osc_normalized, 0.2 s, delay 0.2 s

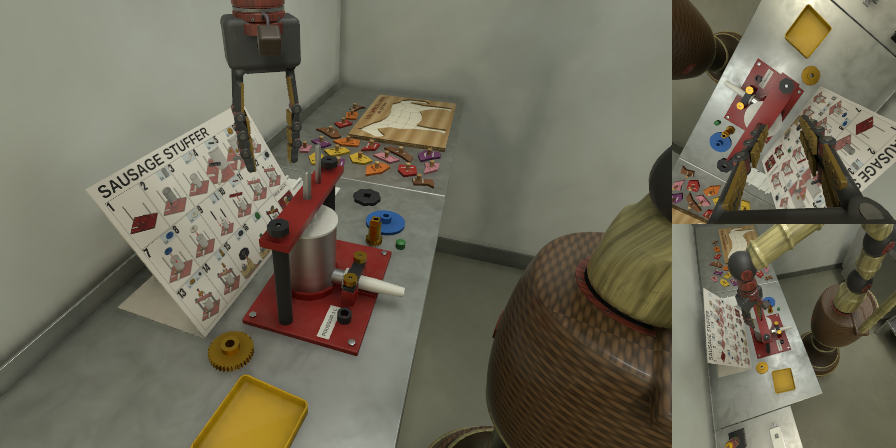R 565 223 307, -1 0 -100, 61 79 0, 52. Camera 185 618 560, 45 -68 -58, -83 -56 2

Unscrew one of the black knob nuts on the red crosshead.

[0.022, -0.282, 0.041, -0.001, -0.012, -0.615, 0.21]
